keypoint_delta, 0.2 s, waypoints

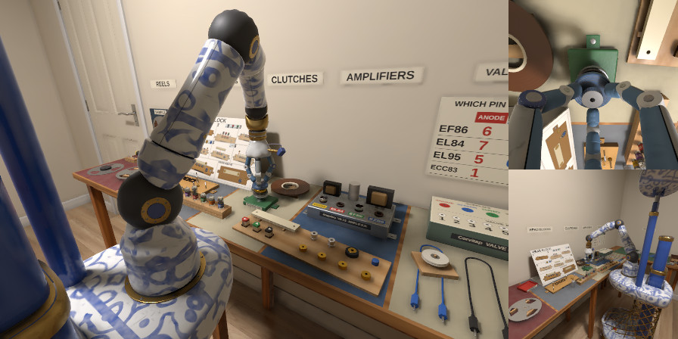R 4 345 806, 1 100 0, -90 0 -43, 34, tips 0 -25 146, 21 12 147, -22 12 147. Base. Camera 1220, -2 35 93, 100 4 0

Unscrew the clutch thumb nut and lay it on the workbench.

R500499500510500476490501524t500500501i500500500m500500500 B500500500
